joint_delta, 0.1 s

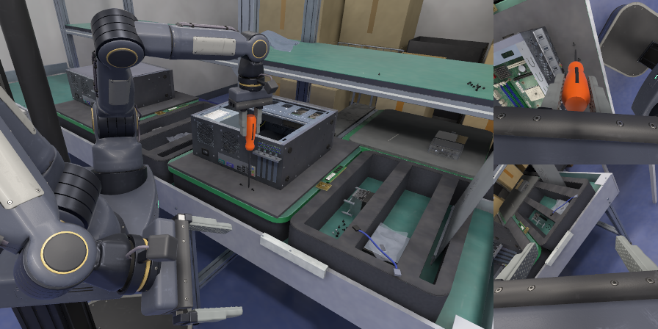R joints 5 -11 -52 127 60 51 87, 351 -386 307, 83 32 -47, 5 -87 -50, 110. L joints -71 61 -93 92 42 84 90, 447 108 313, 0 0 -100, -93 -37 0, 32. Torso joints 486. Camera 333 -728 672, 11 87 -49, 99 -12 2

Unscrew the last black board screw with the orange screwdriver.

R500500500500500500499500 L493489489500489509498468
